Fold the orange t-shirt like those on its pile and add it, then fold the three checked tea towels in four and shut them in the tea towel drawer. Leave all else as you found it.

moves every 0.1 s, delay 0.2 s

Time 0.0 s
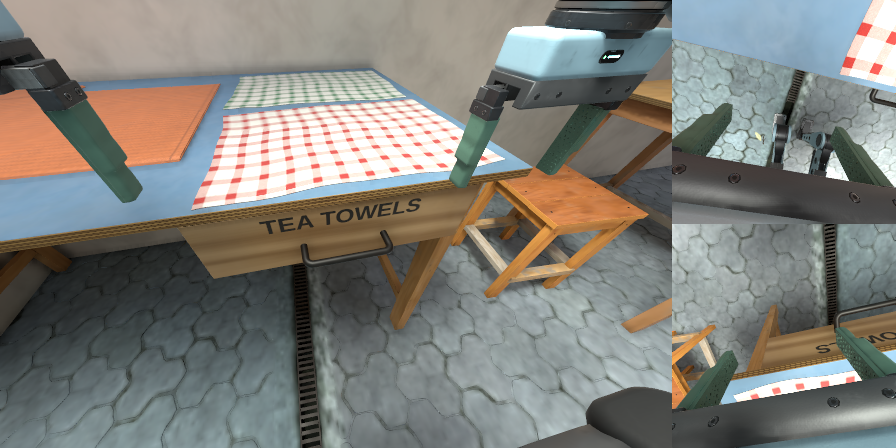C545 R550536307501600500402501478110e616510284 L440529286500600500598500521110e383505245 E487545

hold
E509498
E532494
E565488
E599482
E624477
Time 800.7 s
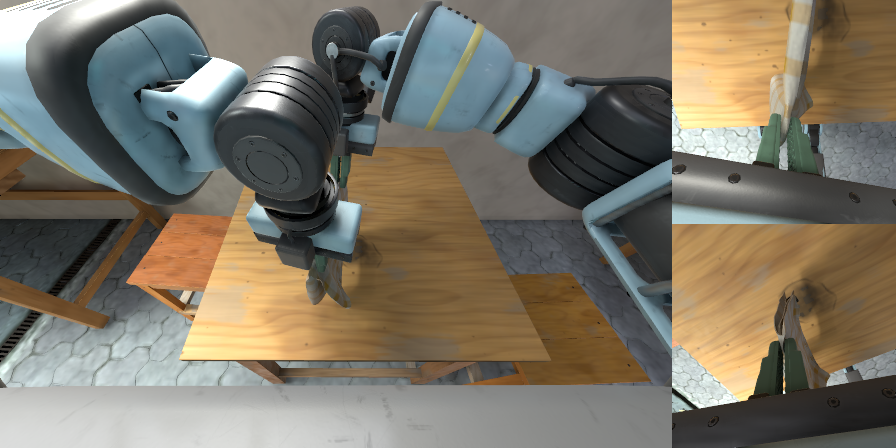C552 R504573335498600493596500471005e569532300 L492573290502600507596500471009e414516294 E500552

R513493493499515499500 L492493503500514501500
R513494492499515499500 L490494504500514500500
R512494491500514500500 L489494505500514500500
R511494490500514500500 L490495505500514500500
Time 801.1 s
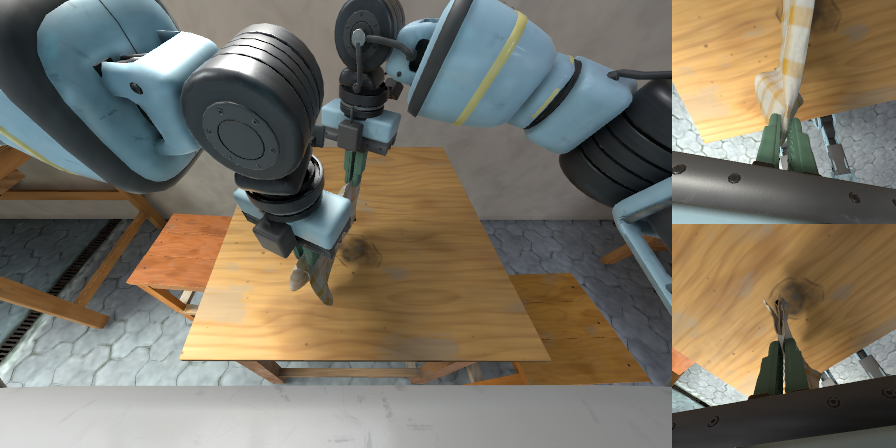C552 R510570332497600494587500451005e576530299 L488570292503600507587501451009e411516293 E500552

R510495490500514500500 L490495505500514500500
R509496491499514500500 L490496505500514501500
R508496491499514500500 L491496505500514501500
R508496491500514500500 L493496505500514500500
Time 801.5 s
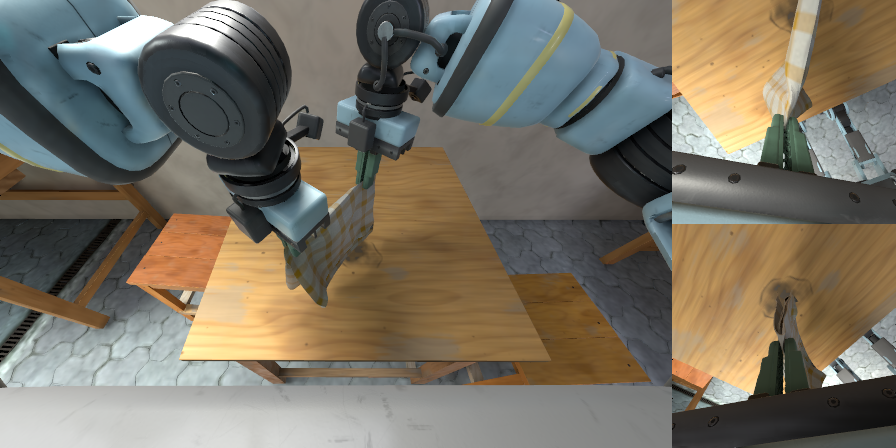C552 R514568328495600495575500434005e583529297 L484568294505600506575500434004e405518292 E500552

R507496491500515500500 L494496506500515500500
R506496491499515500500 L494497506500515500500e494500497
R506496491499514500500 L495497507500514500500
R506496491500514499500 L495496508500514500500
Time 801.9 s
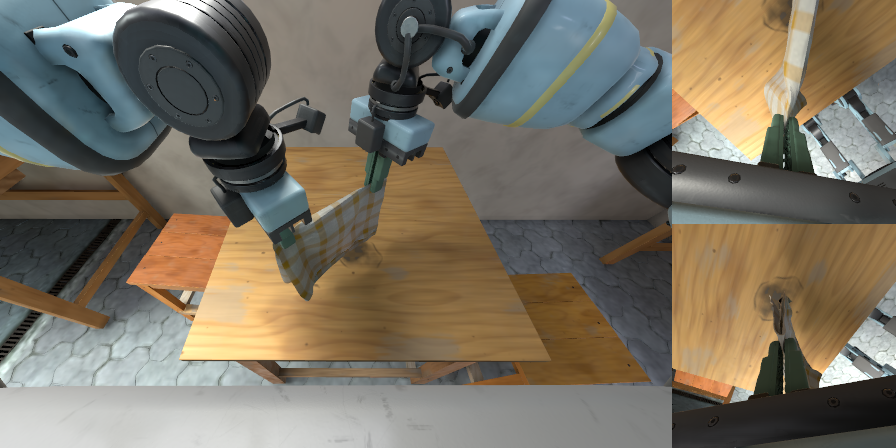C552 R518566324494600496559500419005e588529296 L481566296505600505559501419004e402520291 E500552

R506497490500514499500 L495497509499514500500
R505497490499514500500 L496497510500514500500
R505497490499514500500 L496497511500514501500
R504497489500515500500 L496497512500514501500
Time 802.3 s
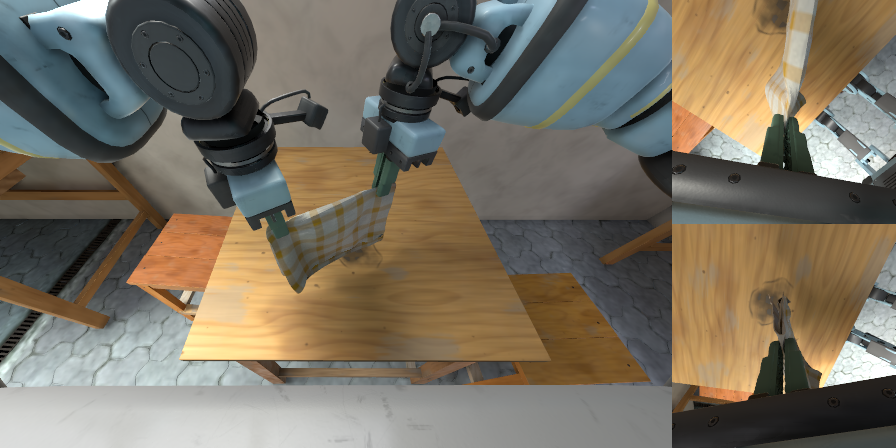C552 R520565320494600497540500409005e592527294 L479565300507600503540500409004e400521290 E500552

R503497488500515500500 L496498512500515500500
R503497488500514500500 L496498512500515500500
R502498489499514500500 L497498513500514500500
R502499489499514500500 L498498513501514500500
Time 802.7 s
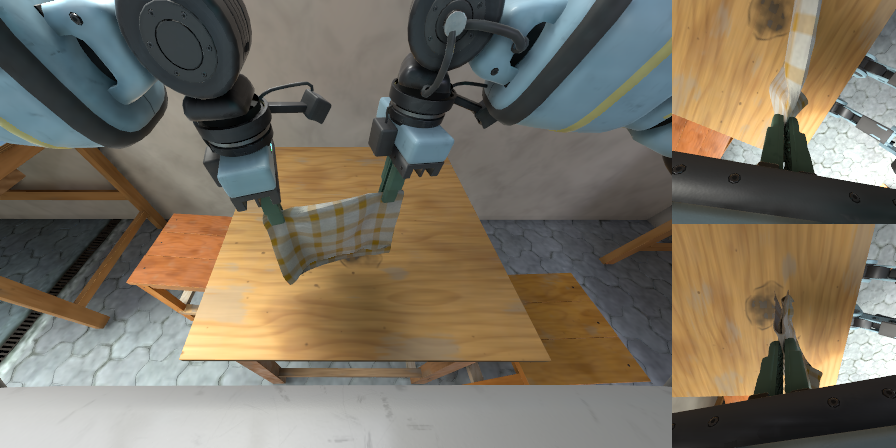C552 R522564315493600499519500402005e596526292 L477564305507600501519500402004e399523290 E500552

R501499491500511500500 L498499511501511500500
R501499493500507500500 L499500507500507500500
L500500504500504500500
R500500499500501500500
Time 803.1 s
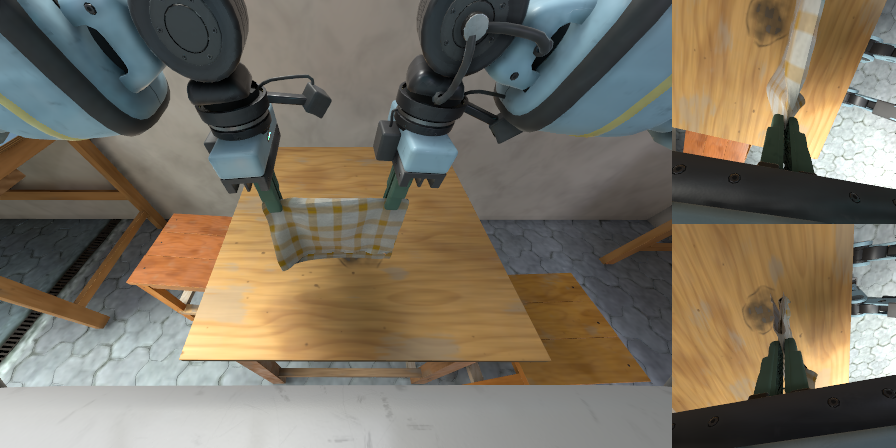C552 R522563311493600500501500400005e598525291 L476563310507600501502500400004e400524291 E500552

hold
hold
hold
hold
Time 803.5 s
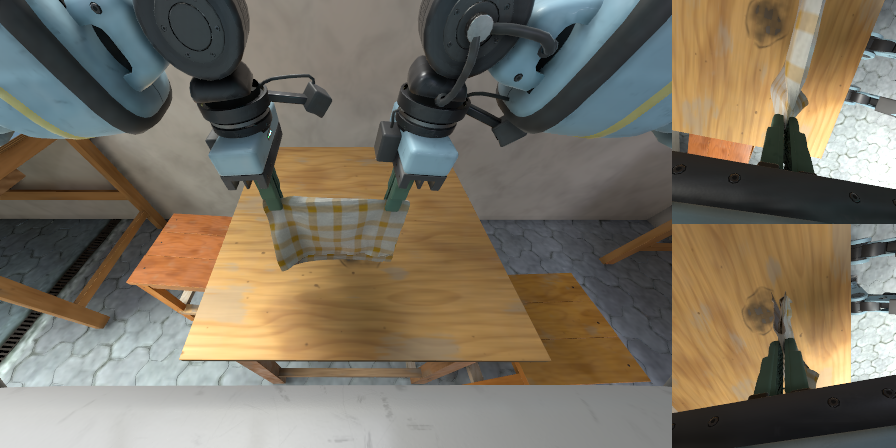C552 R522563310493600500499500400005e598525291 L476563311507600500499500400004e400525291 E500552

hold
hold
hold
hold
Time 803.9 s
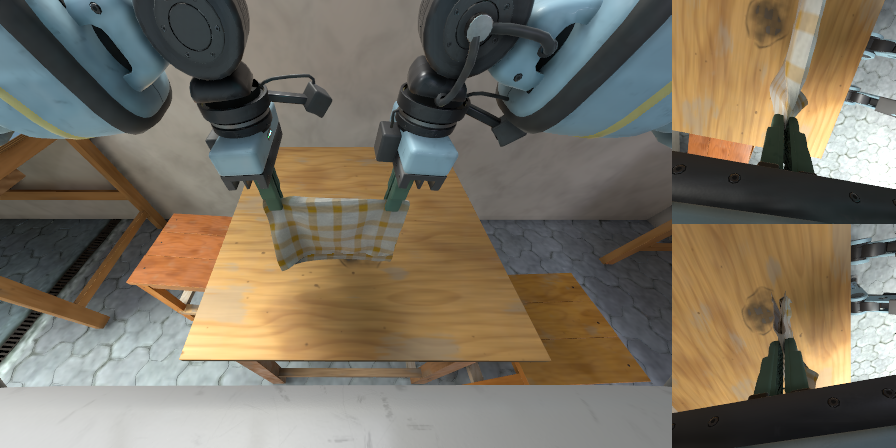C552 R522563310493600500500500400005e598525291 L476563310507600500499501400004e400525291 E500552

hold
hold
hold
hold
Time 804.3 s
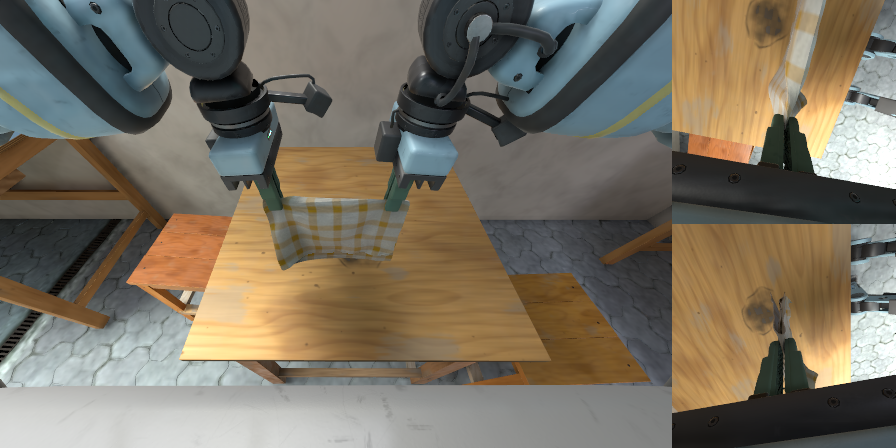C552 R522563310493600500500500400005e598525291 L476563310507600501499501400004e400525291 E500552

hold
hold
hold
hold
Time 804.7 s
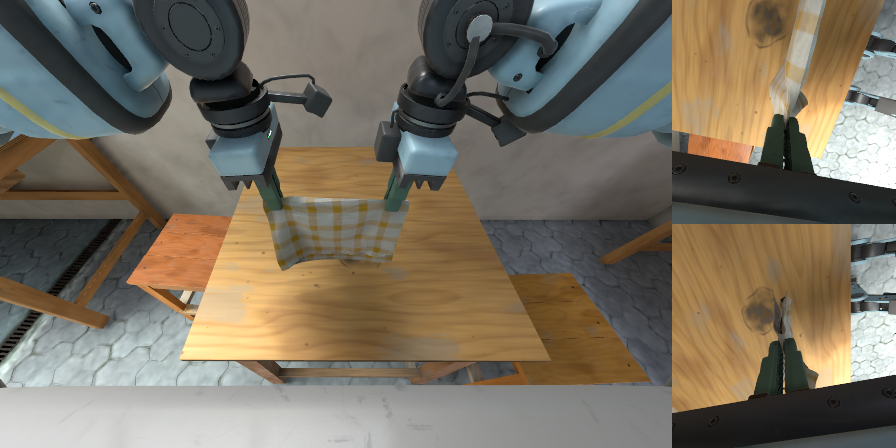C552 R522563310493600500500500400005e598525291 L476563310507600501499501400004e400525291 E500552

hold
hold
B499502500
B496507500
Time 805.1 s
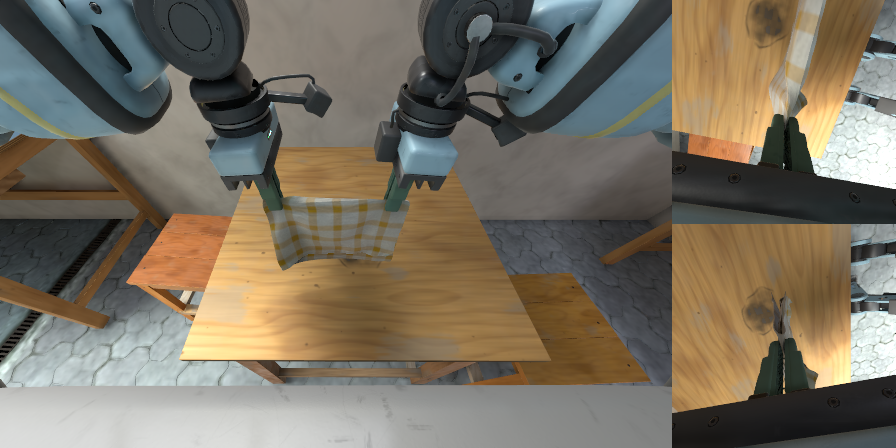C552 R522563310493600500500500400005e598525291 L476563310507600501499501400004e400525291 E500552

B493513500
B490519500
B488524500
B486529500
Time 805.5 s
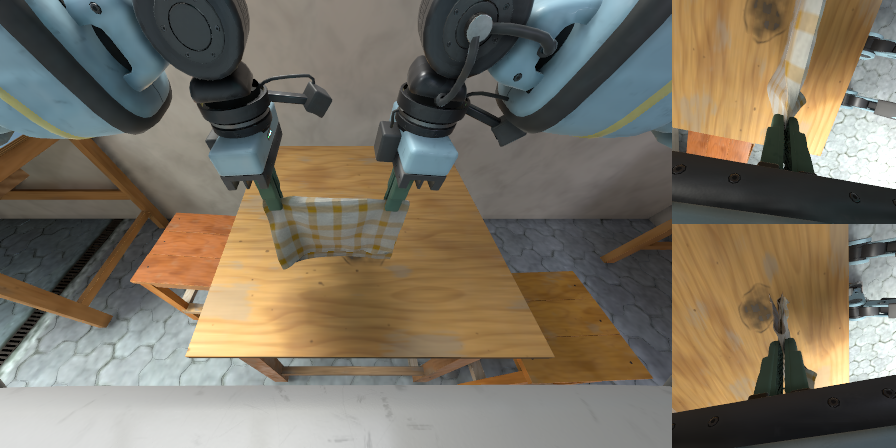C552 R522563310493600500500500400005e599525291 L476563310507600500499500400004e401525291 E500552

B484532499
B482534499
B481535500
B481536500
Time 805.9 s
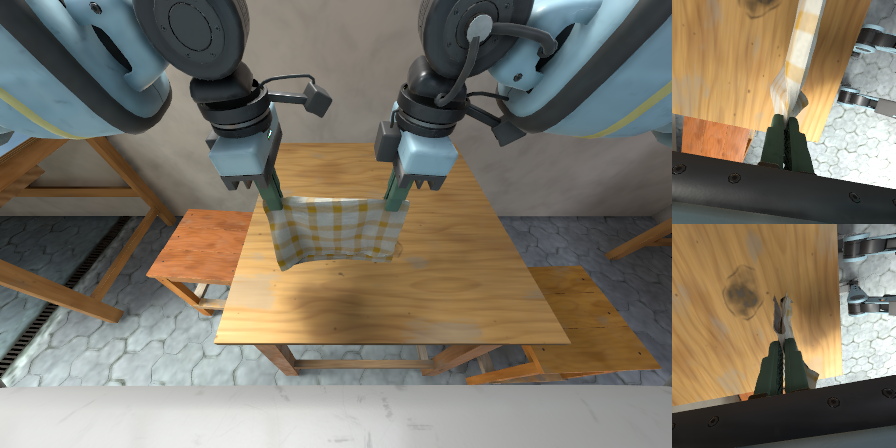C552 R522563310493600500500500400005e600525292 L476563310507600500499500400004e402525291 E500552

B482536500
B483534500
B484531500
B486528499
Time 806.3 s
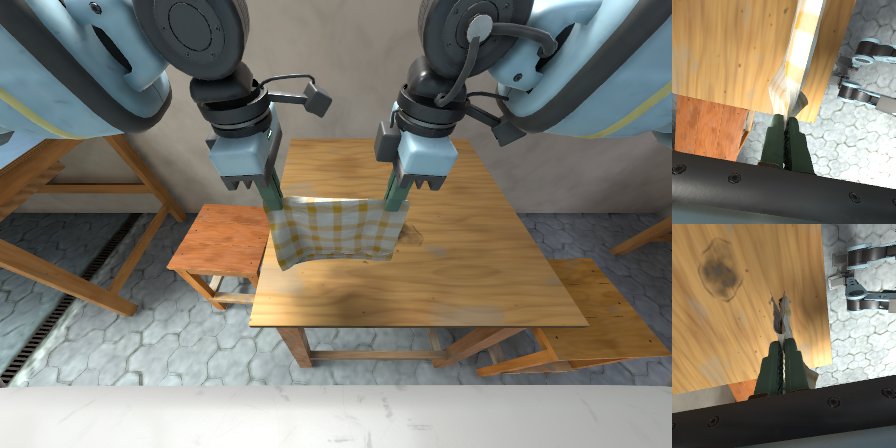C552 R522563310493600500500500400005e600525292 L476563311507600501499501400004e402525292 E500552

B488524499
B490519500
B493513500
L501500500 B497507500
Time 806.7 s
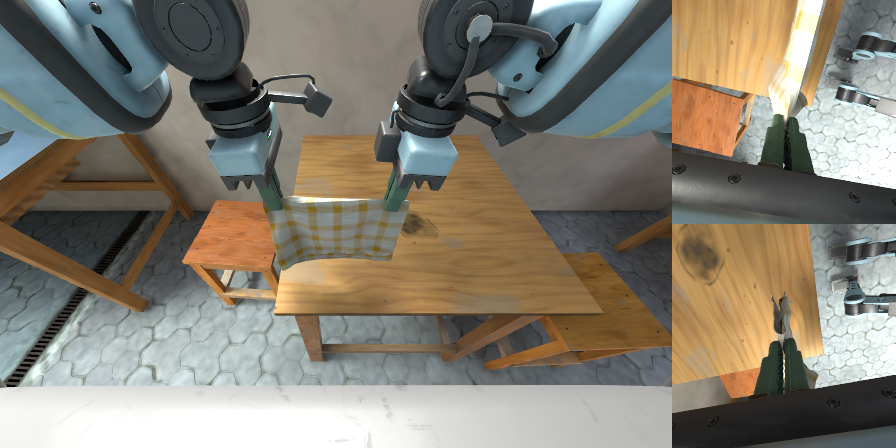C552 R522563310493600500500500400005e600525292 L476563311507600501499501400004e401525291 E500552

hold
B500501500
B500502500
B500504500
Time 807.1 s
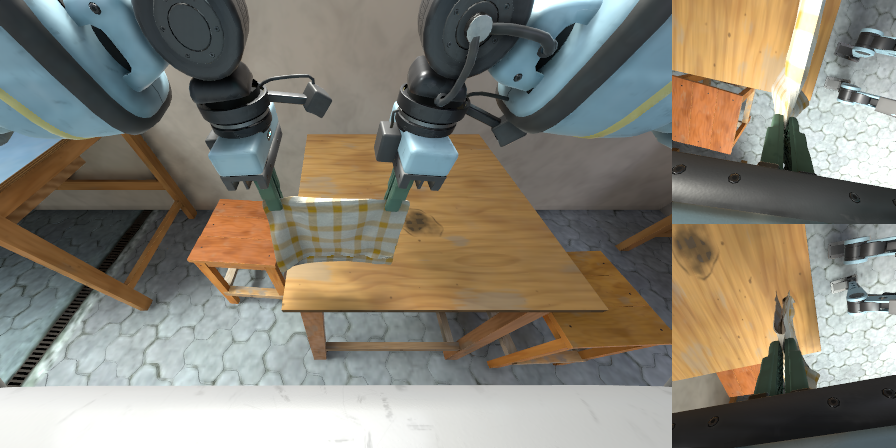C552 R522563310493600500500500400005e598525291 L476563310507600501499501400004e400525291 E500552

B500505500
B500506500
B501507500
B501509500
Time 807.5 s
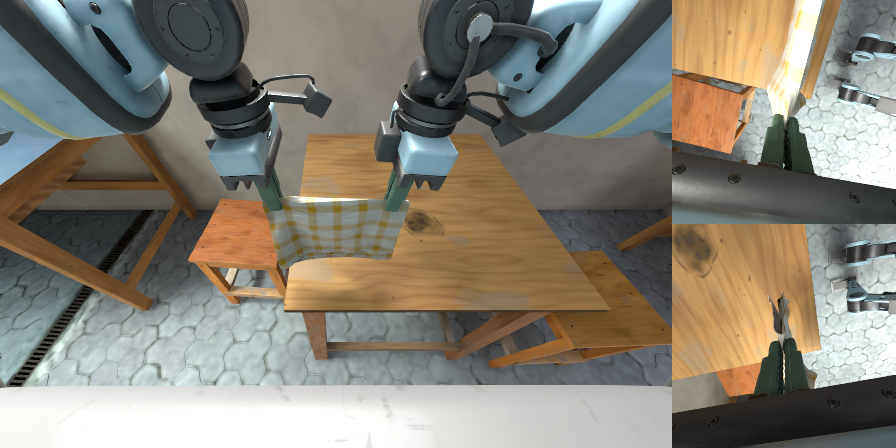C552 R522563310493600500500500400005e599525291 L476563310507600500499501400004e400525291 E500552

B500510500
B500512500
B501513500
B501514500
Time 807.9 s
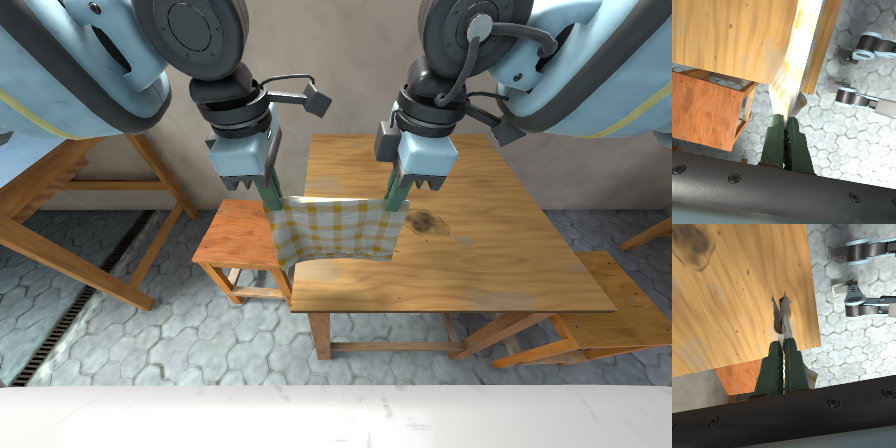C552 R522563310493600500500500400005e599525291 L476563310507600500499500400004e401525291 E500552

B501515500
B501516500
B501517500
B501518500
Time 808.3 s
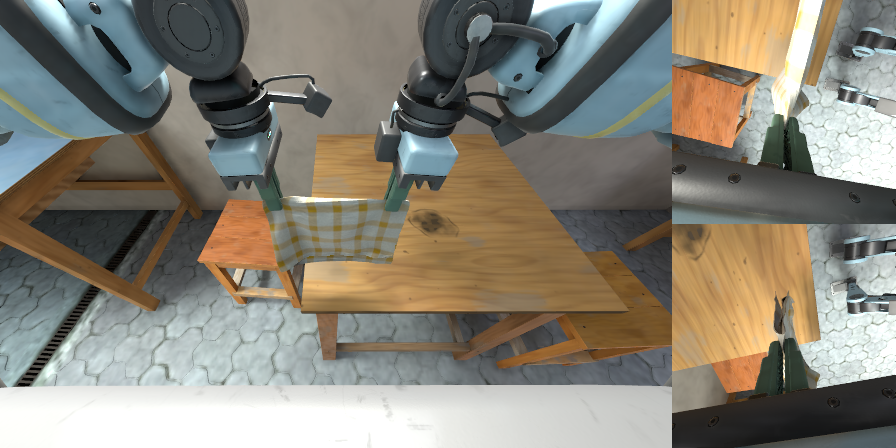C552 R522563310493600500500500400005e599525291 L476563310507600500499501400004e401525291 E500552

B502519500
B502521500
B501522500
B501523500
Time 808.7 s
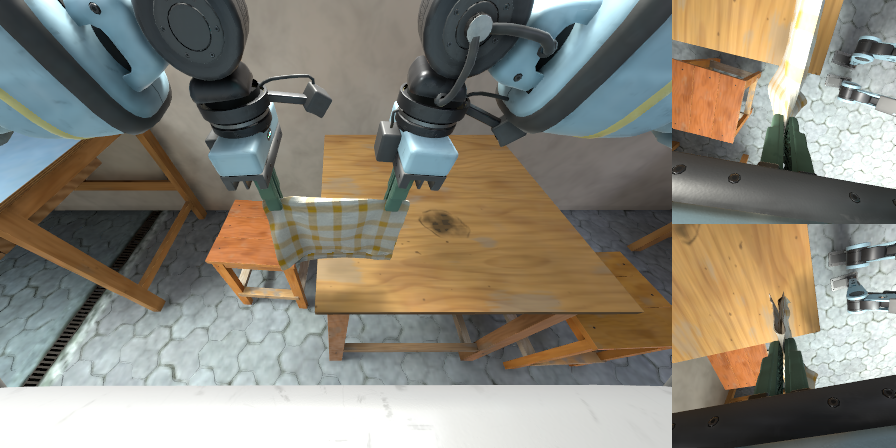C552 R522563310493600500500500400005e599525291 L476563310507600501499501400004e401525291 E500552

B502524500
B502525499
B502526499
B502527500
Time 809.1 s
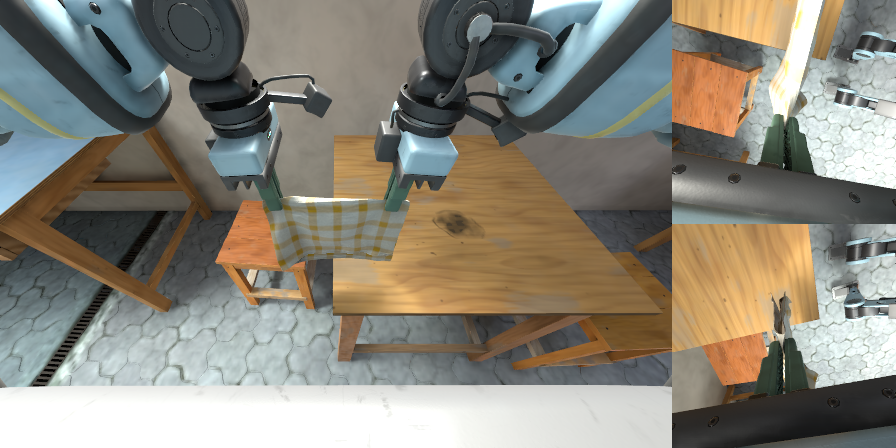C551 R522563310493600500500500400005e600525291 L476563310507600501499501400004e401525291 E500552

B502528500
B502529500
B502530500
B502531500
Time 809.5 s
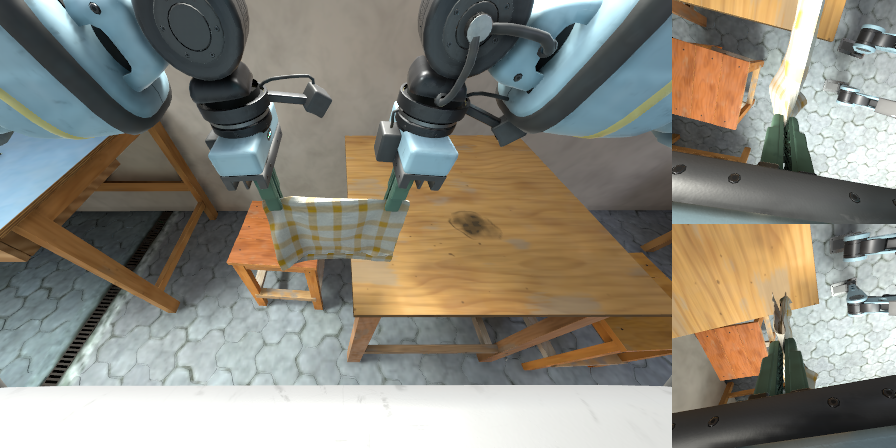C552 R522563310493600500500500400005e600525291 L476563310507600501499501400004e401525291 E500552

B502532500
B502532500
B502533500
B502534500
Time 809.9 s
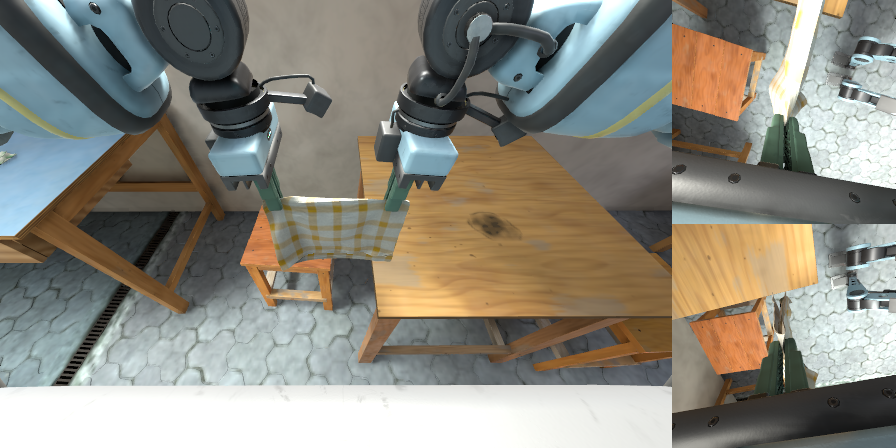C552 R522563310493600500500500400005e600525291 L476563310507600501499501400004e402525291 E500552

B502535500
B502536500
B503536499
B503537499
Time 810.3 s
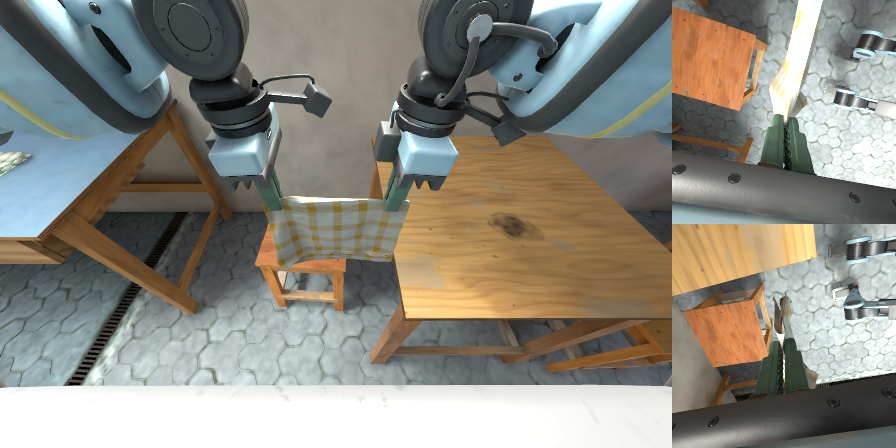C552 R522563310493600500500500400005e600525291 L476563310507600501499501400004e402525291 E500552

B502537500
B502538500
B503538500
B503539500
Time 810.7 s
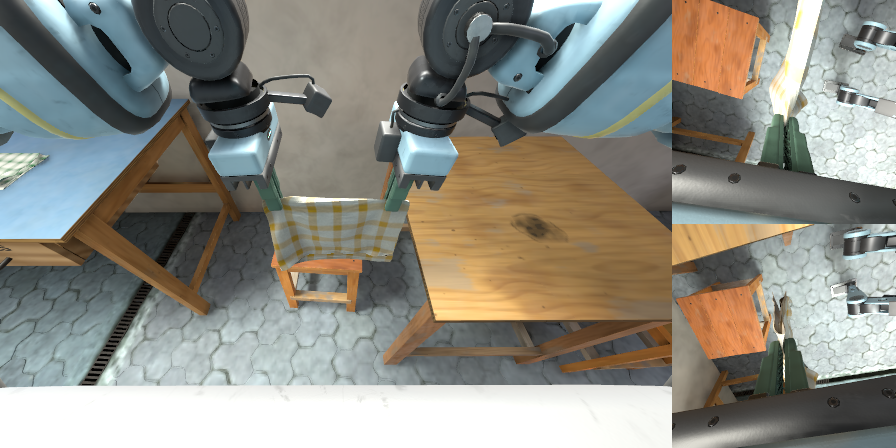C552 R522563310493600500500500400005e600525291 L476563310507600500499500400004e402525291 E500552

B503540500
B502540500
B502540500
B503541500
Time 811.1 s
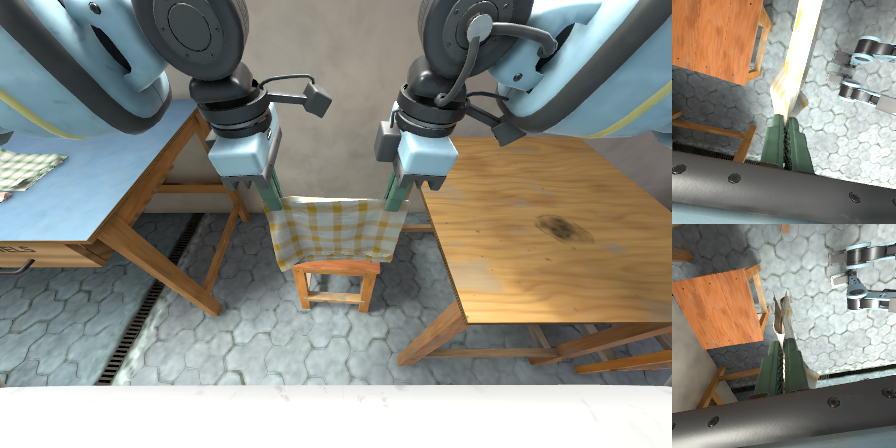C552 R522563310493600500500500400005e600525291 L476563310507600500499501400004e402525290 E500552

B503541499
B503541499
B503541500
B503542500
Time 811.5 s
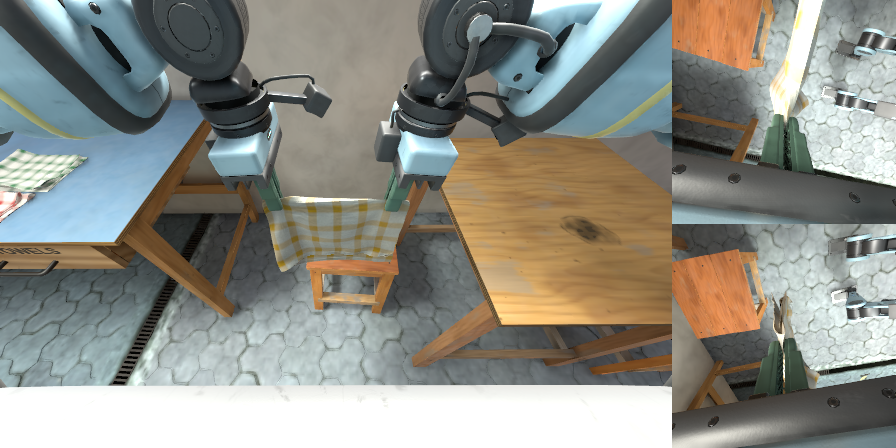C552 R522563310493600500500500400005e601525291 L476563310507600500499500400004e402525290 E500552

B502542500
B502542500
B503542500
B503542500
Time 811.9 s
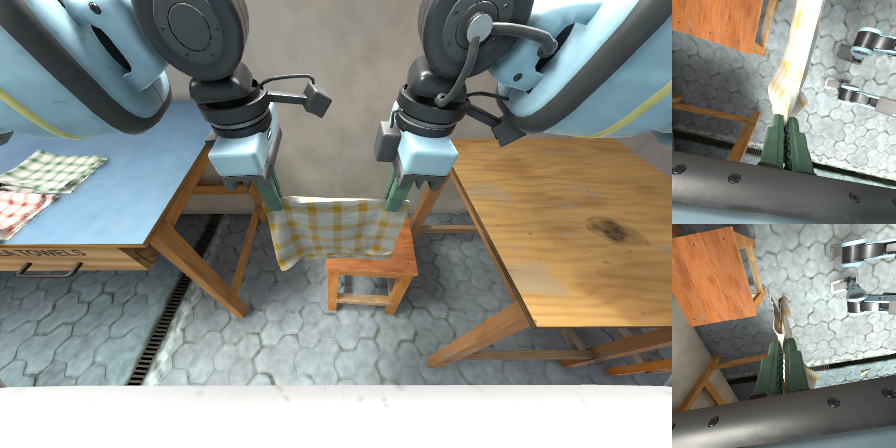C552 R522563310493600500500500400005e601525291 L476563310507600500499500400004e402525291 E500552

B503542500
B503542500
B503542499
B503542499
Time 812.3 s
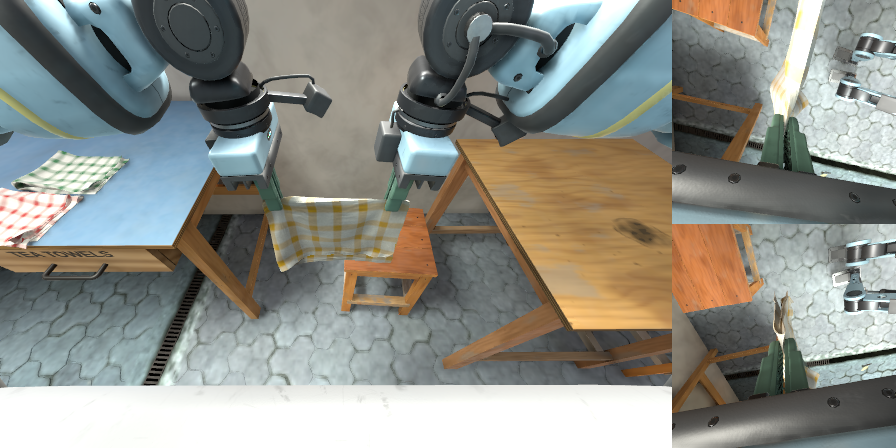C552 R522563310493600500500500400005e601525291 L476563310507600500499501400004e402525290 E500552

B503542500
B503541500
B502541500
B502541500
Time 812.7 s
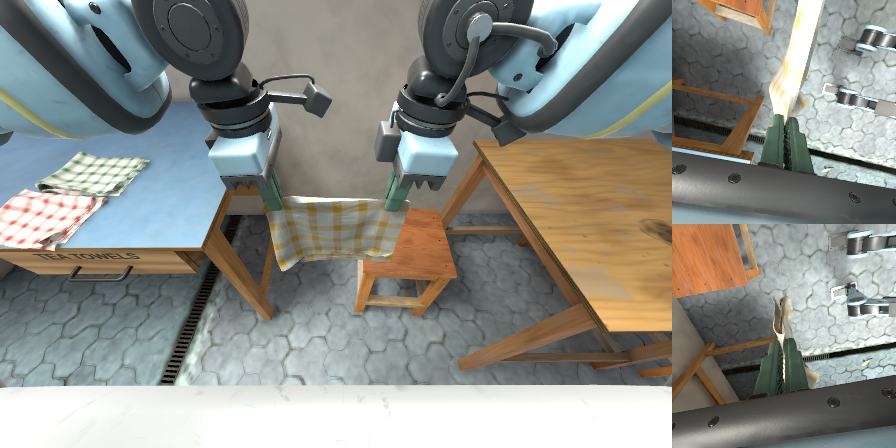C552 R522563310493600500500500400005e601525291 L476563310507600500499501400004e402525291 E500552

B503541500
B503540500
B503540500
B503540499
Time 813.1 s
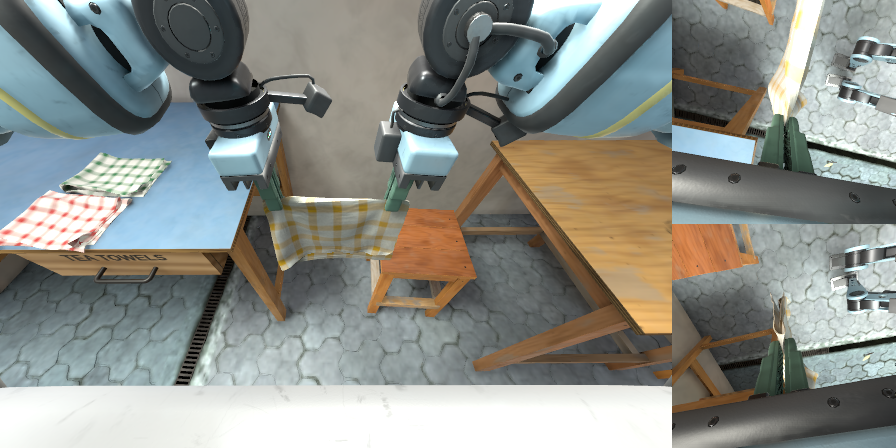C551 R522563310493600500500500400005e601525291 L476563310507600501499501400004e402525291 E500552

B503539499
B502538500
B502538500
B502537500
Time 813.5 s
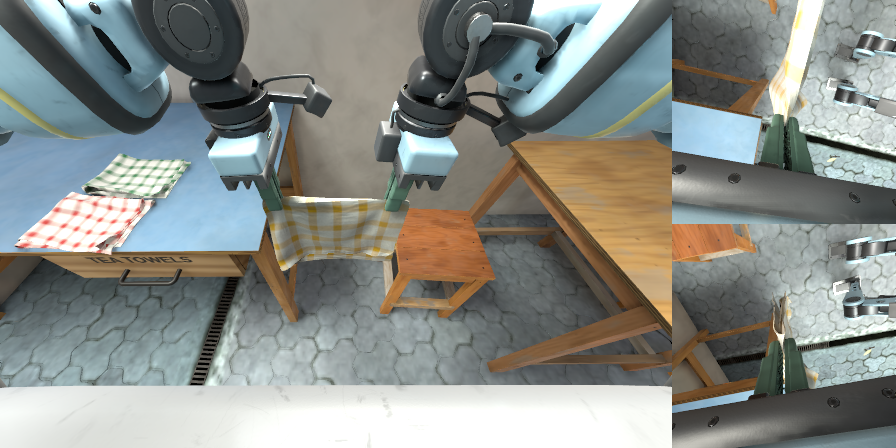C552 R522563310493600500500500400005e601525291 L476563310507600501499501400004e402525291 E500552

B503537500
B503536500
B502536500
B502535500
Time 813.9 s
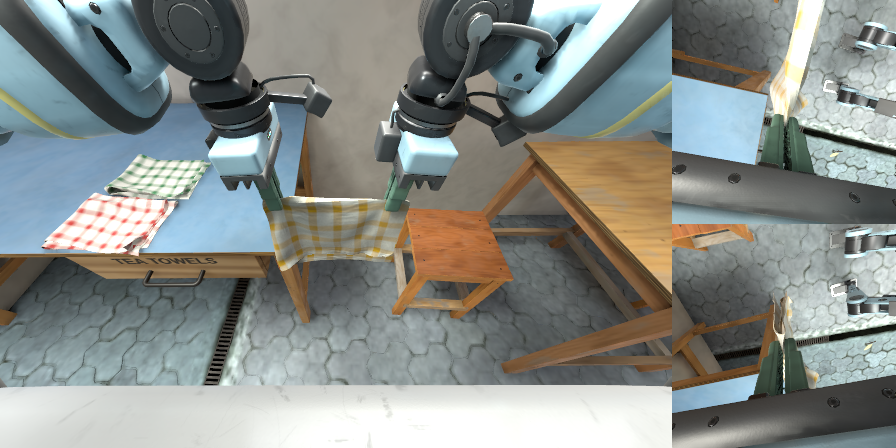C552 R522563310493600500500500400005e600525291 L476563310507600501499501400004e402525291 E500552

B502534500
B502533499
B502532499
B502531500
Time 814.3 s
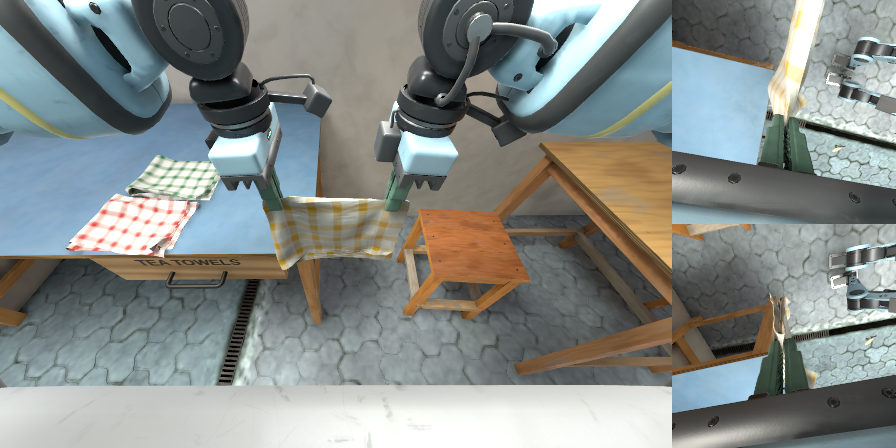C552 R522563310493600500500500400005e600525291 L476563310507600501499501400004e402525291 E500552

B502531500
B502530500
B502529500
B502528500
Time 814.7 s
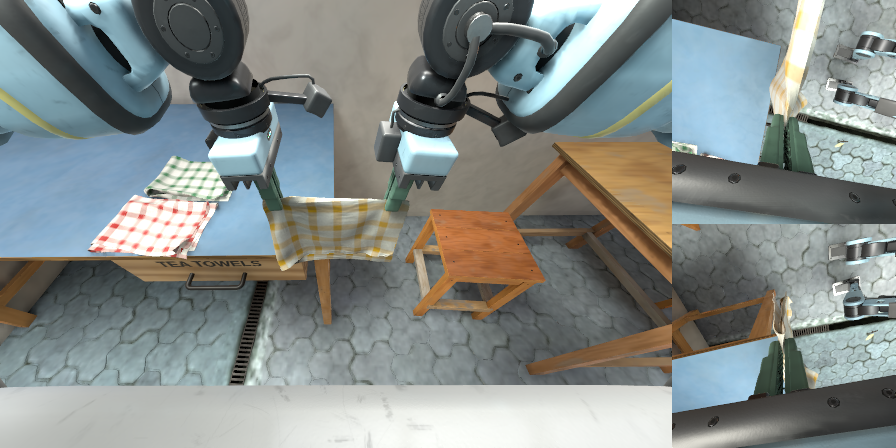C552 R522563310493600500500500400005e600525291 L476563310507600501499501400004e401525291 E500552

B502527500
B502526500
B502525500
B502524500
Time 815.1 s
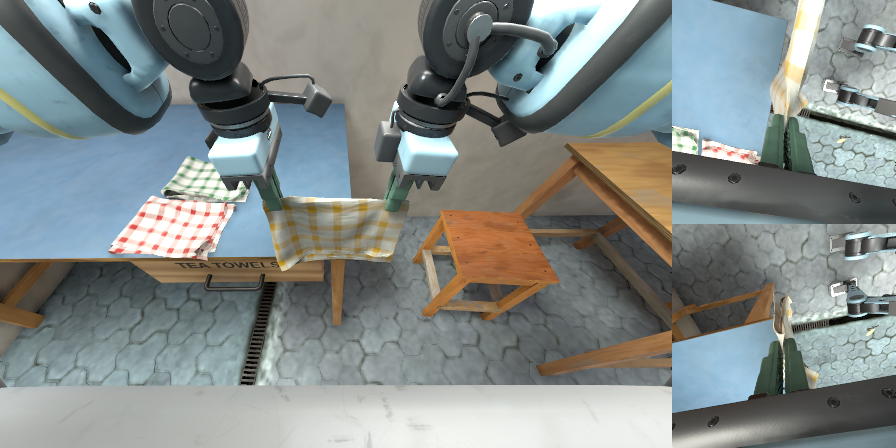C552 R522563310493600500500500400005e600525291 L476563310507600501499501400004e401525291 E500552

B501523500
B501522500
B501520500
B502519500
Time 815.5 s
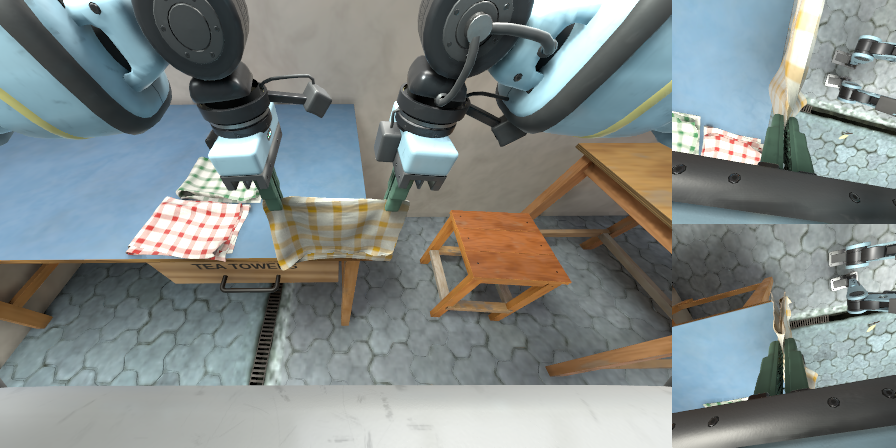C552 R522563310493600500500500400005e600525291 L476563310507600500499500400004e401525291 E500552

B502518500
B501517499
B501516500
B501515500
